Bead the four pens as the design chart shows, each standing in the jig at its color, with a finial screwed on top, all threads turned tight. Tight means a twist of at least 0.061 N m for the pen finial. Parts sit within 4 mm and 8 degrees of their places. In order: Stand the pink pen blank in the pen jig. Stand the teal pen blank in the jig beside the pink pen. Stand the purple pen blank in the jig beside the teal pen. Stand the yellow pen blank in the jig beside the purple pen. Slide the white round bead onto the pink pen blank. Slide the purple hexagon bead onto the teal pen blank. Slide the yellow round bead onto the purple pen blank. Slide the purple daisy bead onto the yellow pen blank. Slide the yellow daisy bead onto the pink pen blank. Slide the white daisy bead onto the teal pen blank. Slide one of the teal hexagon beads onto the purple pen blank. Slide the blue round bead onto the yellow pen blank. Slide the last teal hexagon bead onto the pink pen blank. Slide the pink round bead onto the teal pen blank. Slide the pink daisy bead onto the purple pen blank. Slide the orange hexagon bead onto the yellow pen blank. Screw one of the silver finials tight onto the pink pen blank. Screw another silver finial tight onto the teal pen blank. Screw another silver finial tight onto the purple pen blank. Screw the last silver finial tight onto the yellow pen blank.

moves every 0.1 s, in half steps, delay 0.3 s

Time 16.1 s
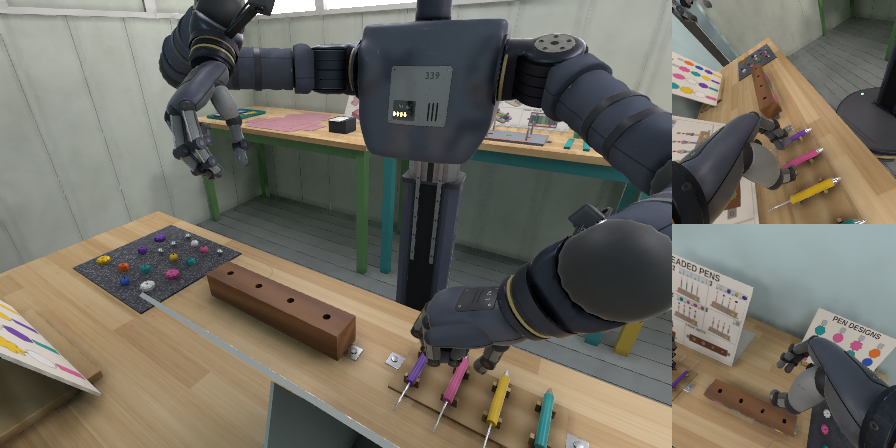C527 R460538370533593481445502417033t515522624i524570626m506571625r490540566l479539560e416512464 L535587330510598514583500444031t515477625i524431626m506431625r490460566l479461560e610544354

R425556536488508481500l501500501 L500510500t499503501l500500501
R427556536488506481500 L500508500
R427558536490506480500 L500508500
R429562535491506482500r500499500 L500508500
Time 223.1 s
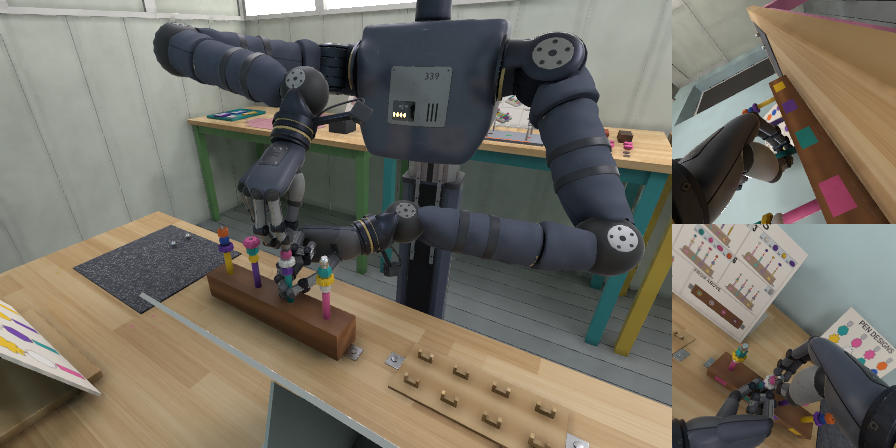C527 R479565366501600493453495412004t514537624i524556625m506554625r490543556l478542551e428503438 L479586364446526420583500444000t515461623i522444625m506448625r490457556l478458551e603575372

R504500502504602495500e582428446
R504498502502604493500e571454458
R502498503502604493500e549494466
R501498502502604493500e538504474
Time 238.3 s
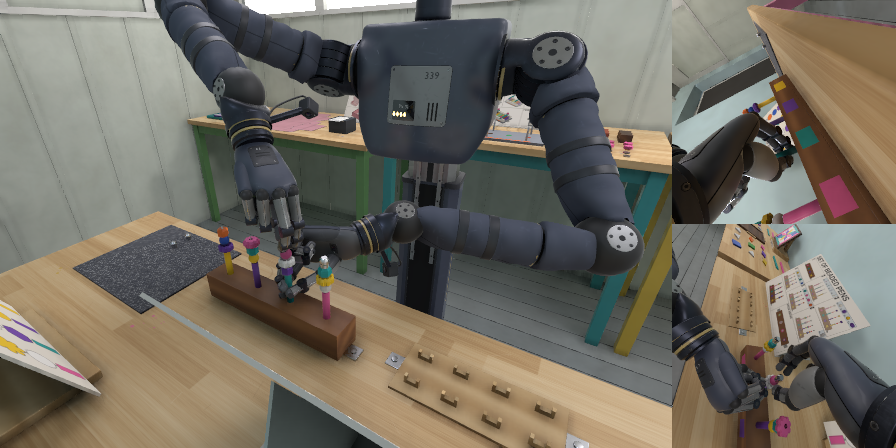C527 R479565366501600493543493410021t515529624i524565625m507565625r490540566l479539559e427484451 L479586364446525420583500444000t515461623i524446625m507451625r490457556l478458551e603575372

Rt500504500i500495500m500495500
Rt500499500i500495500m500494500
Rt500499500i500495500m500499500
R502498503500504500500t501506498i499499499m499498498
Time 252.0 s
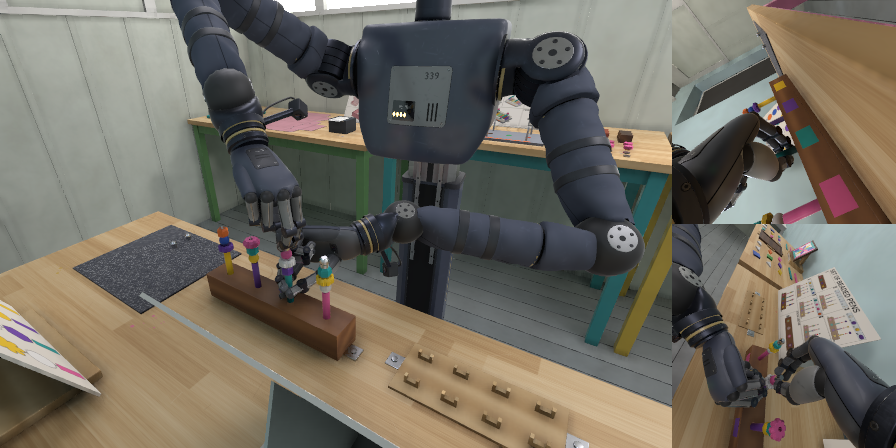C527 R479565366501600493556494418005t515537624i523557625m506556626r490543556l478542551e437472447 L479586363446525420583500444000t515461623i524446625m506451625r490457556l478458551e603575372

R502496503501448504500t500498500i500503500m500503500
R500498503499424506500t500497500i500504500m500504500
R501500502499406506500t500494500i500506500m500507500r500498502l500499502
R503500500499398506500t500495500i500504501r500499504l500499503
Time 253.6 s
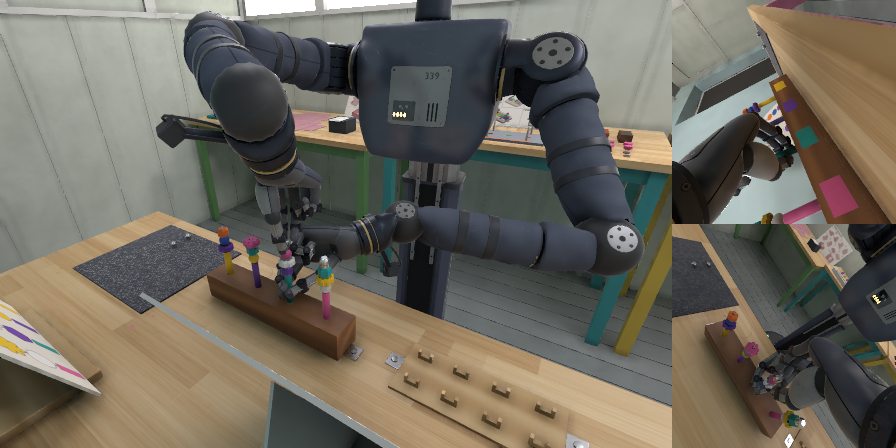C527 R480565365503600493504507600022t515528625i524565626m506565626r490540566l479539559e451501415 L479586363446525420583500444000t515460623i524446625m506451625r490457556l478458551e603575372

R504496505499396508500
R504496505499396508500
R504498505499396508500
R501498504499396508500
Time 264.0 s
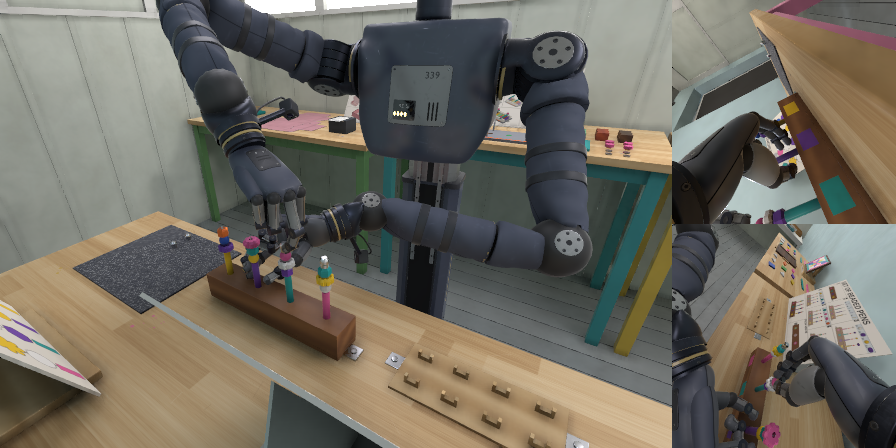C527 R480565365501600494567495426004t515536624i523551625m506558625r490542559l478541553e429484448 L466586375446526420583500444028t515475625i524432625m506432625r490460566l479461559e588579377

R499500496
R499500496
hold
hold
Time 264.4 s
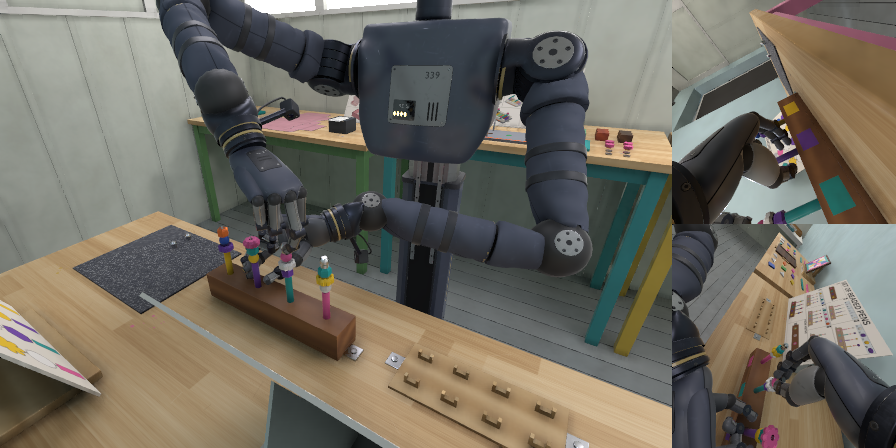C527 R480565364501600494567495426004t515536624i523551625m506558625r490542559l478541553e430484447 L466586375446526420583500444028t515475625i524432625m506432625r490460566l479461559e588579377

hold
Rt499502500m500497499 L496500495t500494500i500505500m500505500
R500502500t501500500m500499500 L496500491502500499500
Rt500499500i500502500m500501500 Lt500495500i500505500m500505500
R500500500500498500500t500497500i500503500m500503500 L499498498t500495500i500505500m500505500
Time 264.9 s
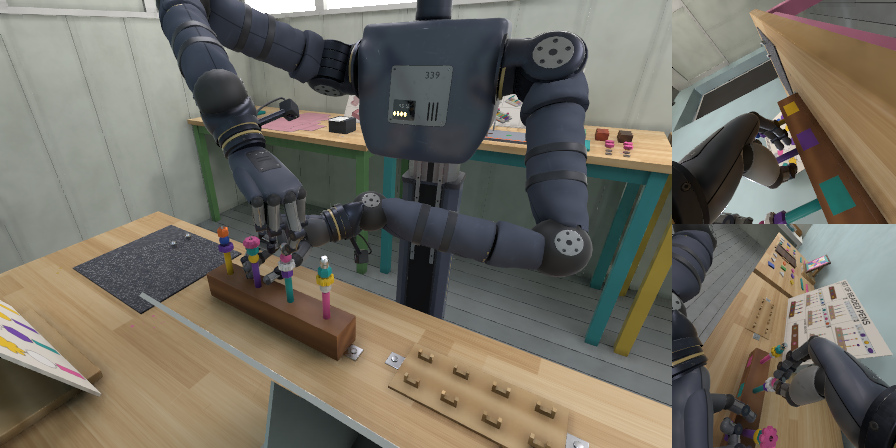C527 R480565364501600494567495426004t515536624i523551625m506558625r490542559l478541553e430484446 L466586375446526420583500444028t515475625i524432625m506432625r490460566l479461559e588579377

R500486503500490500500t500496499i500505500m500504499 Lt500495500i500505500m500505500
R495472506501476502500t500492500i500512501m500508500r500500502l500500501 Lt500495500i500505500m500505500
R479470518501448502500t500494500i501512501m500506500r500500503l500499504 Lt500495500i500505500m500505500
R459478533500422500500m500503500r500500503 Lt500499500i500501500m500506500
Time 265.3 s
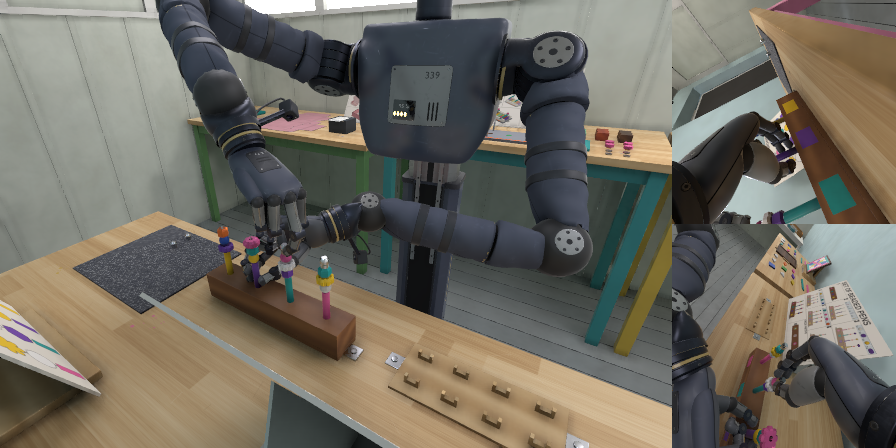C527 R480565364501600494568495427009t515534624i523553624m506561626r490542559l478541553e429484446 L466586374446526420583500444013t515467625i524439625m506439625r490460566l479461559e587578376

R445492543499404498500l501499504 Lt500492497i499504498m500504498
R440500550502396499500r500500502 Lt502476490i497511495m499510494r500500498l500499498
R443500550502394499500 Lt505463480i496518492m498515490r500500497l501500497
R444500549502392499500r500500502l500500501 Lt506460478i496520491m498518489r500500497l501500497
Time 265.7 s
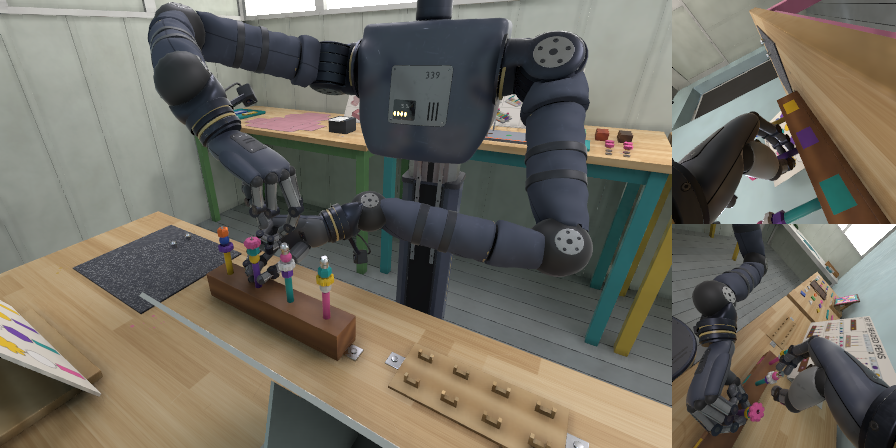C527 R474559369503600495594496465024t515527624i524566625m506567625r490542562l478540557e424495449 L465586374446526420583500444008t515466625i524442626m507444626r490460566l479461559e587578376

R441502549501392502500 Lt506463479r500500497l501500498
R441502551501394502500r500499501e519498466 Lt506465480i497522490r500500497l500500498
R441500551502394503500r500499501e519478476 Lr500500497l500500498
R444500552502392503500e521452484 Lt505468482i495522490m498514492r500500497l500500498
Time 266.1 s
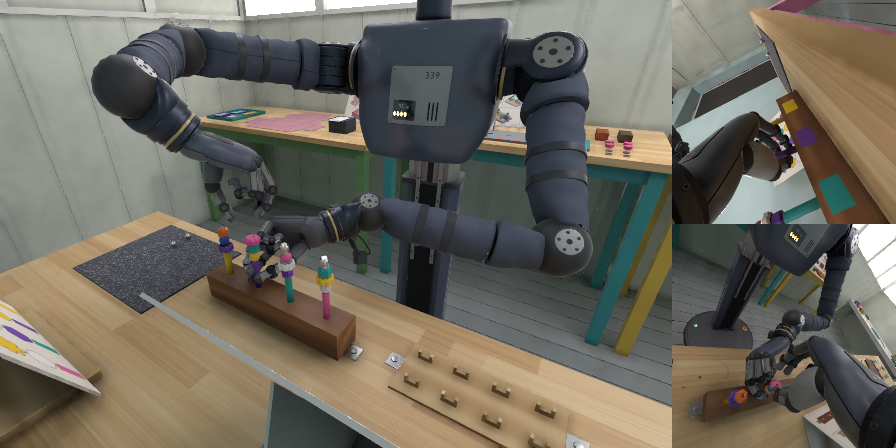C527 R461560380507600498590495544025t515527624i524566625m506567625r490542564l479539559e425503444 L465586374446526420583500444001t515460623i523442625m504446624r490460563l479461556e587578376

R444504552502392503500r500499501e518440497 L506500511500502500500
R444512552502394503500e505456514 Lr500499497l500499498
R445522551501394502500e490478530 L504502512i493523489
R447530549500394503500e479490546
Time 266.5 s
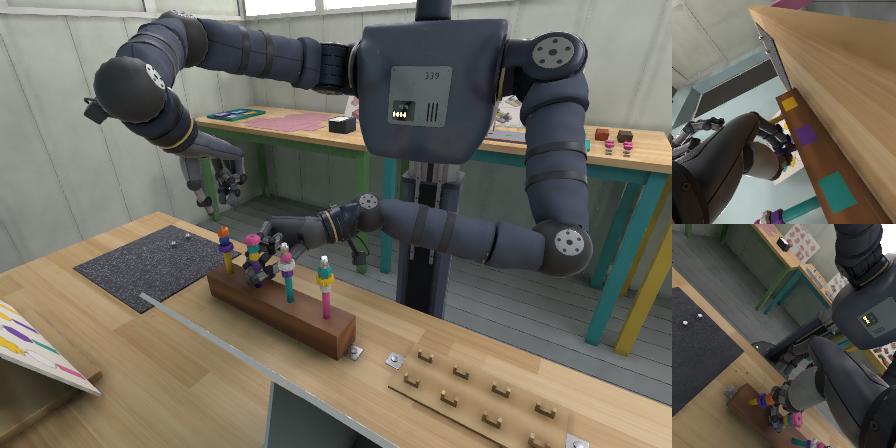C527 R447560391506600503529496596025t515527624i524566625m506567625r490541565l479539559e428499439 L465586373446526420583500444000t515457622i526444625m506449623r490460560l479461554e587578376

R449534548500394503500e473496557 L504502512t505468482r499499499l500499499
R449536548500392503500e469500573
R449536548500392503500e465512593
R450538547498394501500 Li495524488r500499499l500499499
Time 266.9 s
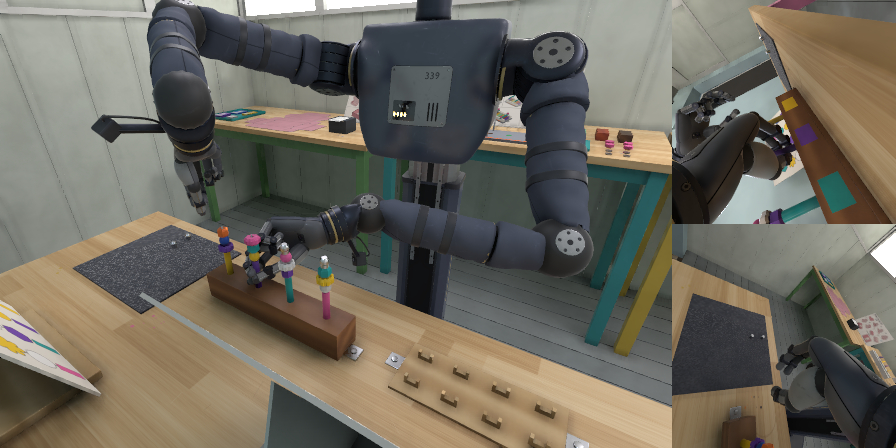C527 R435566401501600506451496587025t515527624i524566625m506567625r490540566l479539559e427493446 L465586372446526420583500444000t515457622i523444625m505449623r490459557l479460552e587578376

R452538546498396501500e463554645
R455536546498396501500e477578667
R456532545498400501500e499578683
R459532543498404501500e523582682
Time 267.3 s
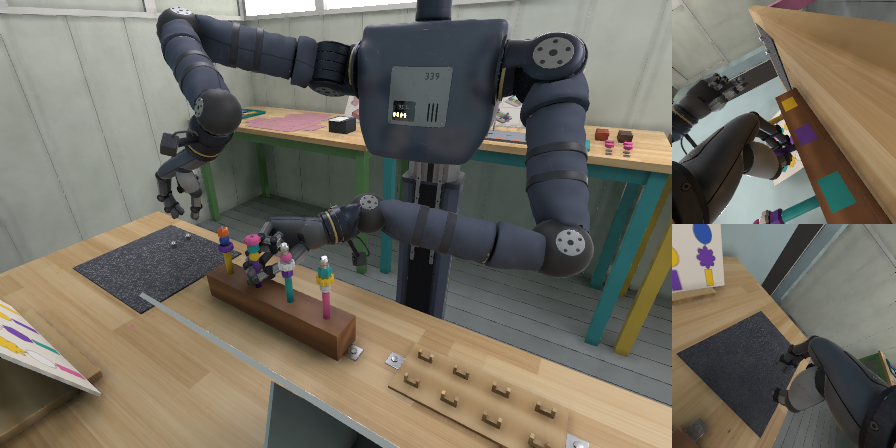C527 R424574410497600505406496534025t515527624i524566625m506567625r490540566l479539559e419496466 L465586372446526420583500444000t515456622i524444625m505449623r490458557l478459551e587578376

R460534540498408501500 Lm500511494r500499500
R461536539497410500500e555558638
R468536531496428501500e545530591
R477538522495454504500e523508545 L504502515
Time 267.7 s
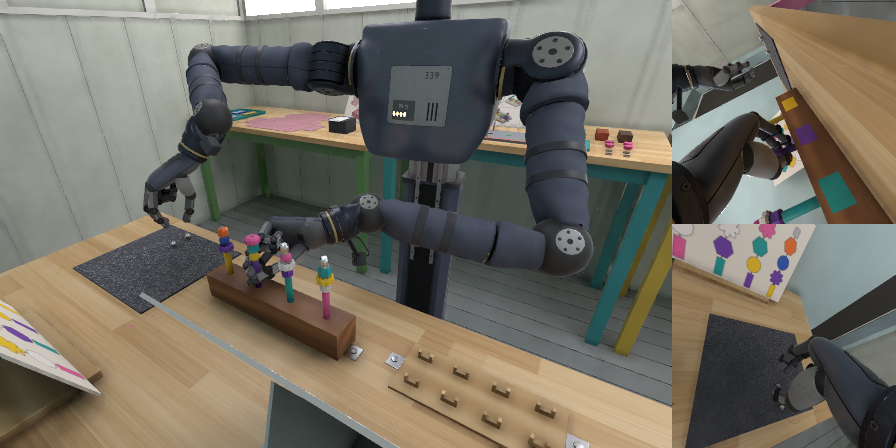C527 R413583420495600502412497452025t515527624i524566625m506567625r490540566l479539559e418512504 L465586372446526420583500444000t515457622i525444625m505450623r490458556l478458551e587578376

R488536511499476498500 L503502518
R498528504503492490500 L504500519
R500516503501500492500 L503500520i494525487
R500506503499502496500
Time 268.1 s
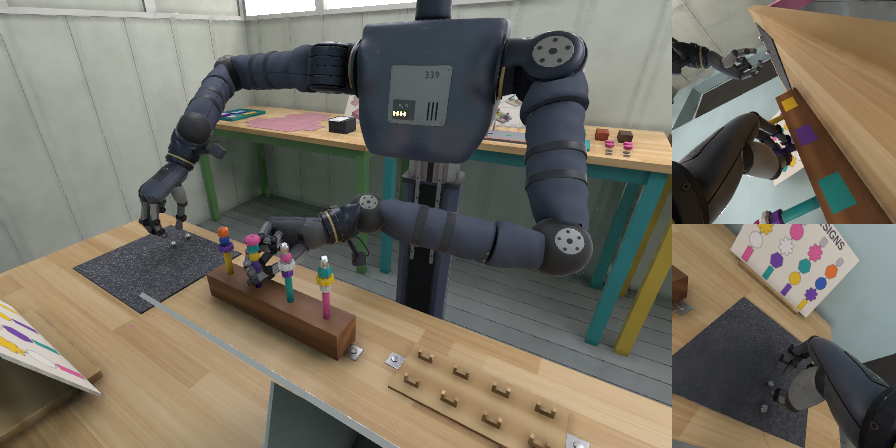C527 R406591426495600499443496418025t515527624i524566625m506567625r490540566l479539559e426520524 L465586373446526420583500444000t515457622i525444625m503451623r490457556l478458551e587578376

hold
R502498503
hold
hold
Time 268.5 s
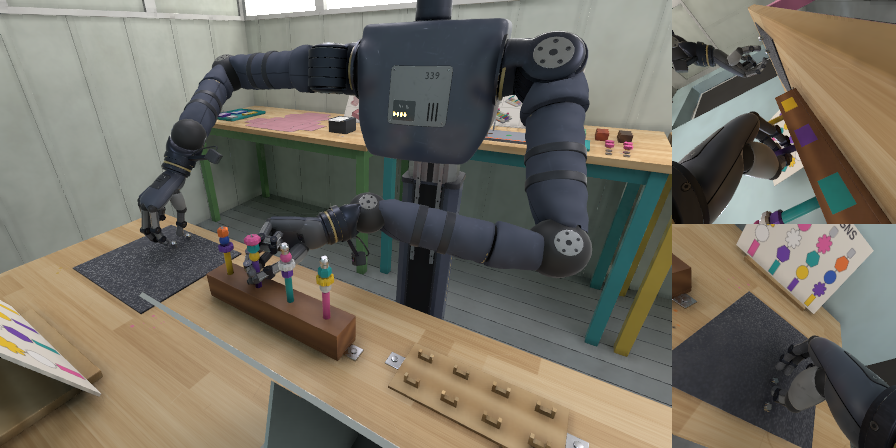C527 R406595426500600500443500418025t515527624i524566625m506567625r490540566l479539559e425520522 L465586373446526420583500444000t514457622i523444625m503451623r490457556l478458551e587578376

hold
R502498506
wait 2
R502500503i500499500m500499500
R502510503500498500500t500504500i500495500m500495500 Lt505468482i496525487
R502522503m500495500
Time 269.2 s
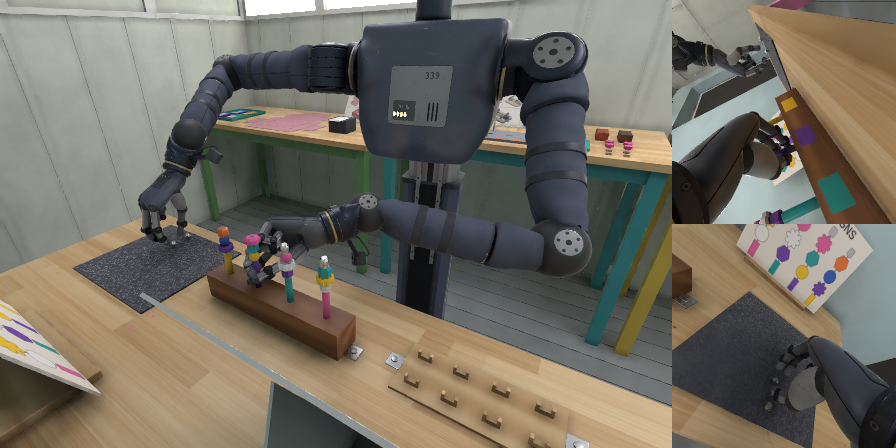C527 R406594426500600500443500418025t515527624i524566625m506567625r490540566l479539559e426520523 L465586373446526420583500444000t514457622i522444625m503451623r490457556l478458551e587578376

R501520502t500504500i500495500m500495500
R500512503t500503500i500495500m500495500
Rt500503500i500495500m500495500 L504500519
R501500504t500503500i500494500m500495500
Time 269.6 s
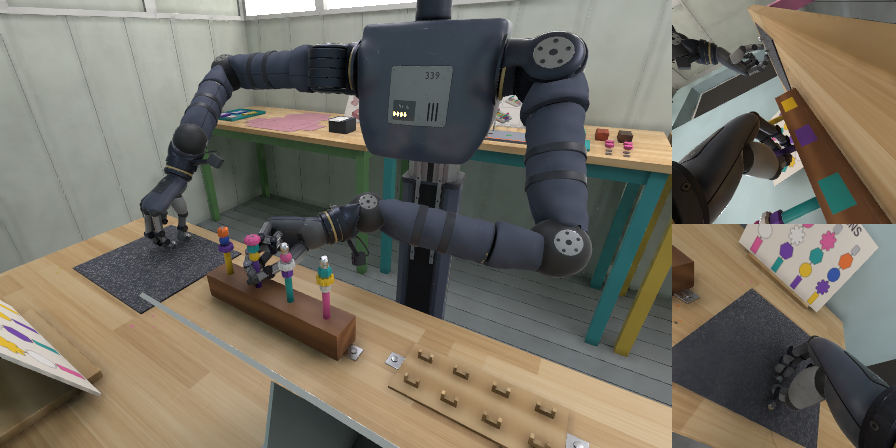C527 R406597426500600500444500417018t515530624i524562626m506563625r490540566l479539559e425519522 L465586373446526420583500444000t514457622i523445625m503451623r490457556l478458551e587578376

Rt499504500i500494500m500495500
Ri500494500m500494500 Lt504468482i495526486
Rt500502499i499498499m500499499
R502498503t501506498i498497498m500497498r500500499l500500499
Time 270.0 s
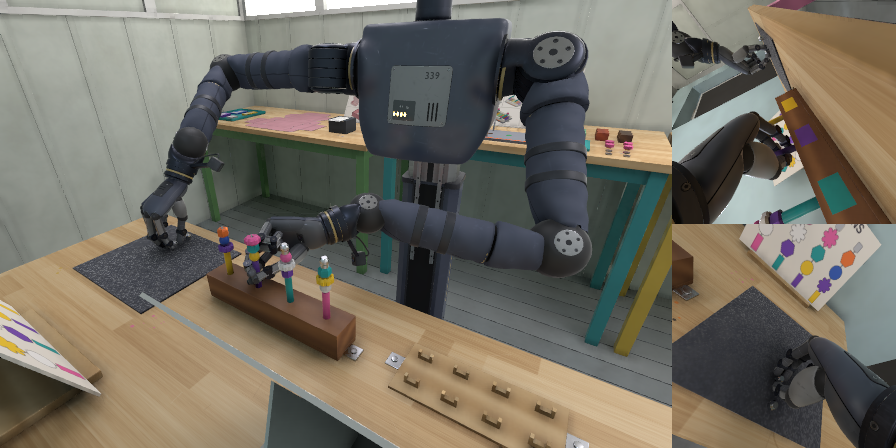C527 R406599426500600500444500417008t516533624i524556626m506556626r490540566l479539559e425519521 L465586373446526420583500444000t514457622i523445625m503451623r490457556l478458551e587578376

R502496503t501508497r500500497l501500497
R502488503
R501472502t501507498m499497498r500500497l501500497
R503458500498496501500i499496498r500500497
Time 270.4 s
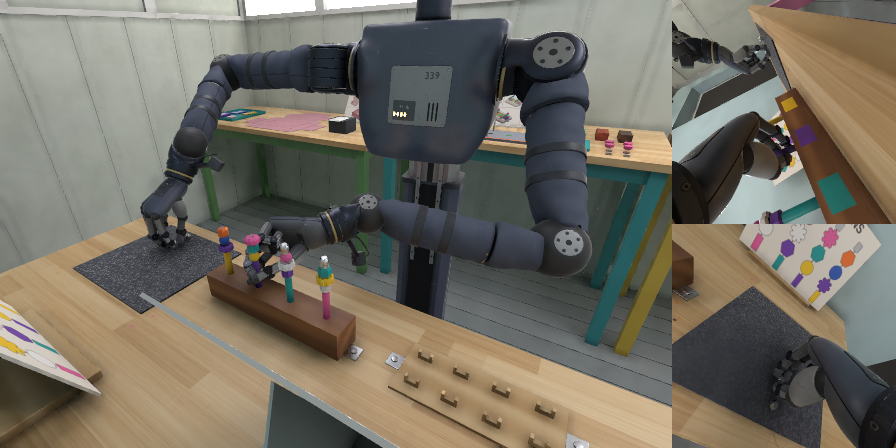C527 R406599426500600500444500417006t515533624i524554626m507555626r490540566l479539559e425519521 L465586373446526420583500444000t514457622i523445625m503451623r490457556l478458551e587578376

R517442490498488501500r500500497l500500498
R535432474497478500500r500500497l500500498
R552434459497472500500r500500497l500500498
R565440449497470500500t500507498l500501498
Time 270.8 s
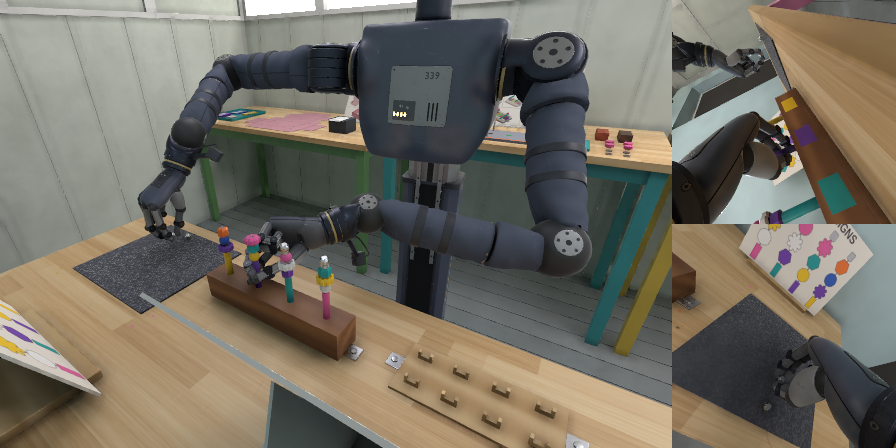C527 R407592425499600500446500416005t516535624i523554625m506555625r491540561l479539555e426519523 L465586373446526420583500444000t514457622i523445625m503451623r490457556l478458551e587578376

R569442446497470500500r499501498 Li495527485m502509495
R568444444497470500500i499495499l500501499
R567444446497470500500l500501499 Lm501508496
R568444444496470501500t500508498m500496498r500501499l500501499 Lm499506497
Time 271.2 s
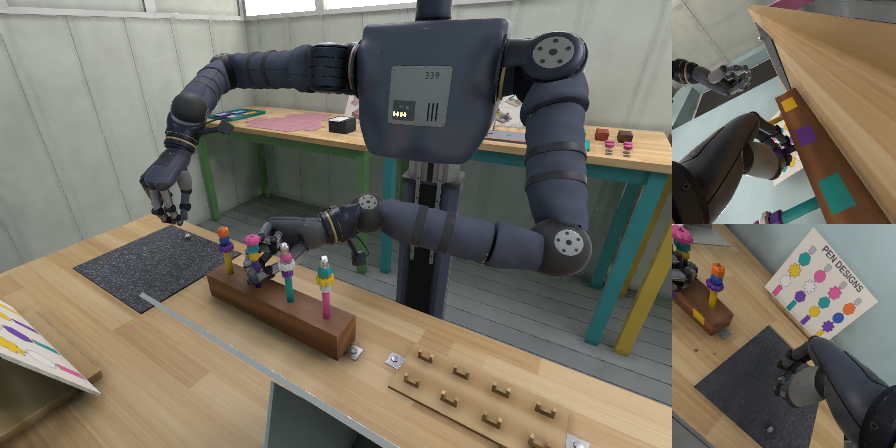C527 R419578415500600498465498406005t515535624i523555625m506555625r491540558l479540553e424518520 L465586373446526420583500444000t514457622i523445625m503451623r490457556l478458551e587578376

R571448445496470501500l500501499
R573454444497470500500r500502499e482468429
R573464441497470500500i499495498
R573472438496470501500
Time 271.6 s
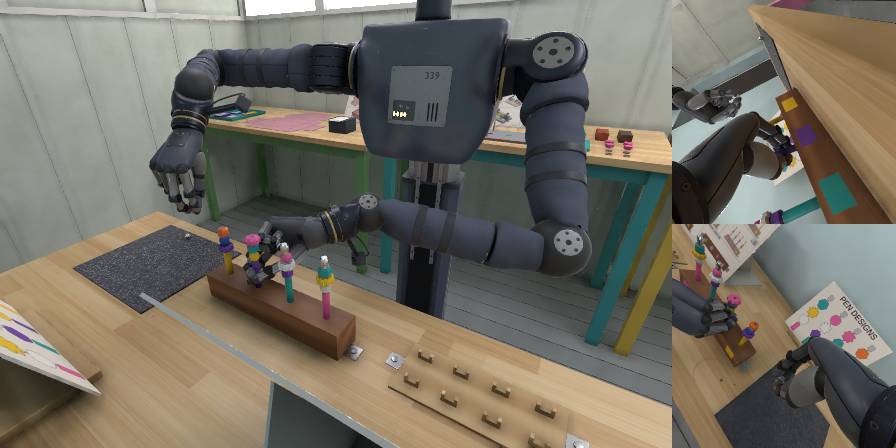C527 R434566402500600496488496401005t515535624i524554626m506555625r490541557l478541552e419515509 L465586373446526420583500444000t515457623i523445625m507450624r490457556l478458551e587578376

R574488442497472500500
R569496446497476500500
R560498453496480501500
R548498464497486500500
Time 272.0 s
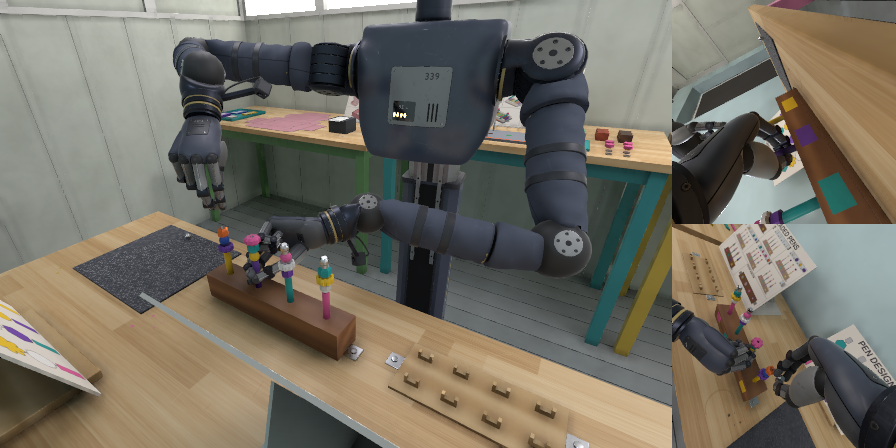C527 R451559388501600494511494401005t515535624i524554626m506555625r490543556l478542551e415508492 L465586373446526420583500444000t515457623i523445625m507450624r490457556l478458551e587578376

R535498477
R522498486e504490472 Lt503468483m498507496
R511498494
hold
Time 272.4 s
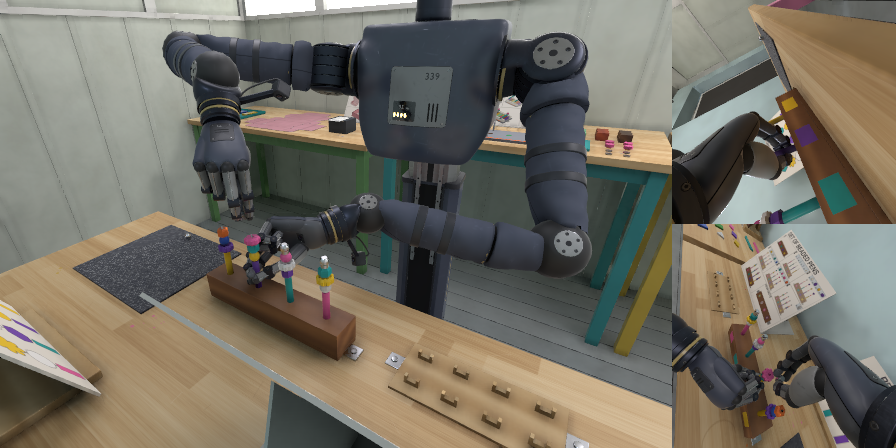C527 R463559378502600493524493403005t515535624i524554625m506555625r490543556l478542551e415506475 L465586373446526420583500444000t515457623i523445625m507450624r490457556l478458551e587578376

Lm500508495
R501498504498500501500
hold
hold
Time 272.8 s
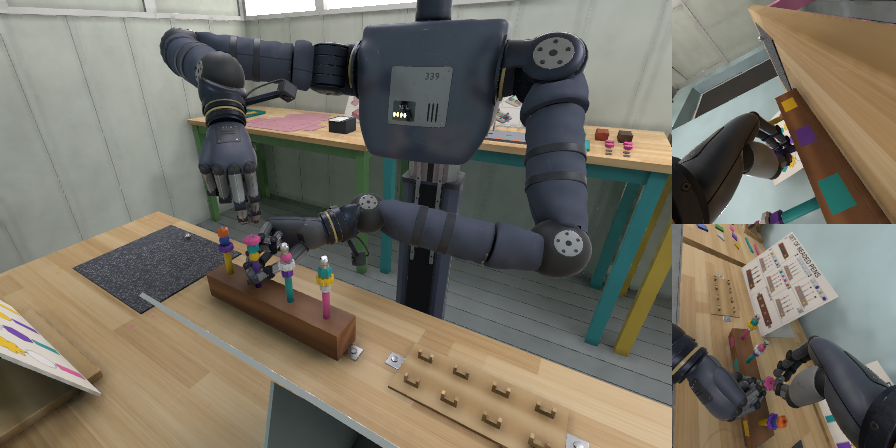C527 R465559376502600493524493403005t515535624i524554625m506555625r490543556l478542551e416504471 L465586373446526420583500444000t514458623i523445625m505450624r490457556l478458551e587578376

R505508504500496500500
R505518504500490500500
R504518502500488500500
R501514502498490501500
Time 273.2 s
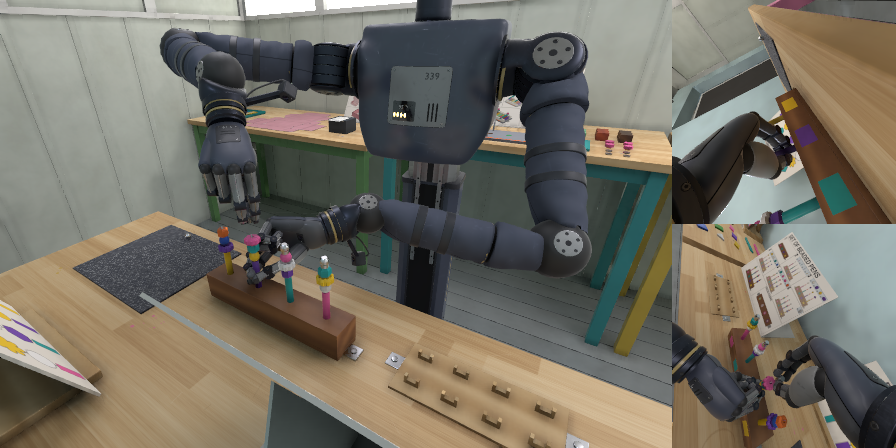C527 R465560376501600493524492403005t515535624i524554625m506555625r490543556l478542551e416504472 L465586373446526420583500444000t514458623i523445625m507450624r490457556l478458551e587578376

R502510503498494501500
R502506503
R502502503
R502502503
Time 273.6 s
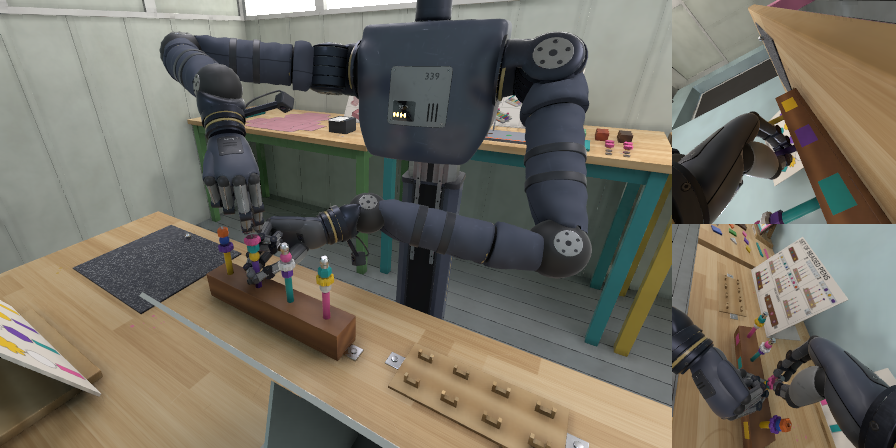C527 R465564376501600493532493405005t515535624i524554625m506555625r490543556l478542551e416506471 L465586373446526420583500444000t514458623i523445625m507450624r490457556l478458551e587578376

hold
R500502503500504500500t501509497m500497499
R501504502500524497500
R502504503502546496500
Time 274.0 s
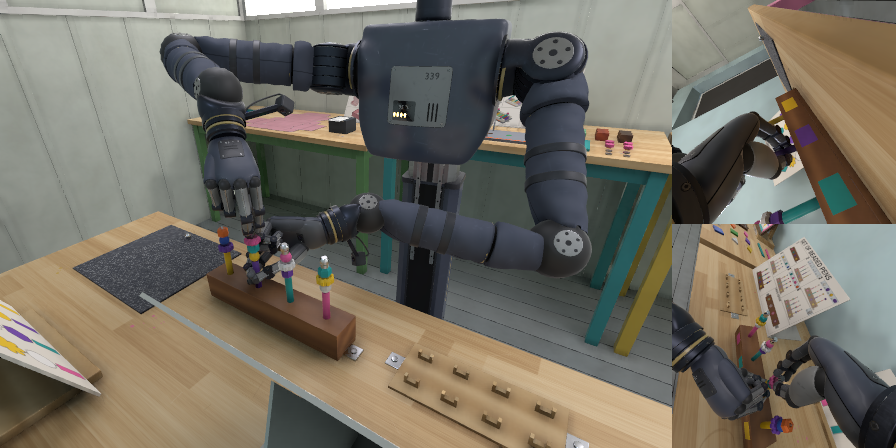C527 R465565376501600492532492406005t515535624i524554625m506555625r490543556l478542551e416507471 L465586373446526420583500444000t514458623i523445625m507450624r490457556l478458551e587578376

R500502503502568496500 Lt505468482i495527484m498507495
R501502502501584494500 Lt505468483i495526485m498513490
R502498503501594494500
R501498502501600494500
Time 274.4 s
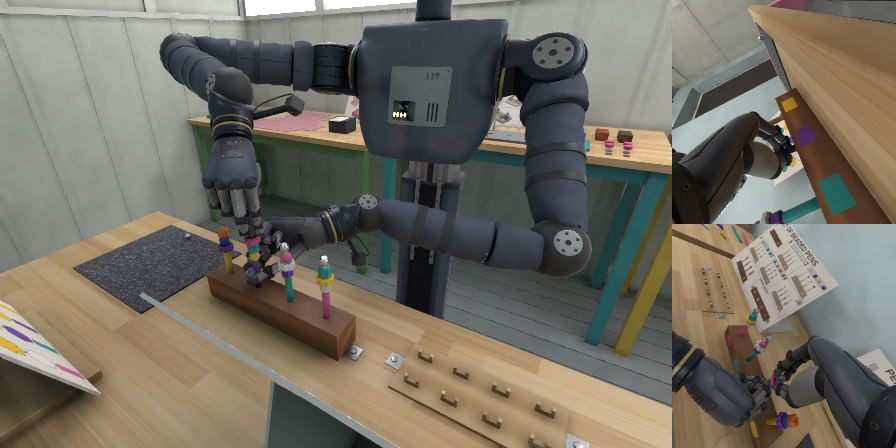C527 R465565376502600493508493401004t515536623i524554625m506556625r490543556l478542551e416507470 L465586373446526420583500444000t514458623i523445625m507450624r490457556l478458551e587578376

R501498502502602493500
R500498503502604493500
R500498503502604493500e547492405
R501498504504602495500e552460416
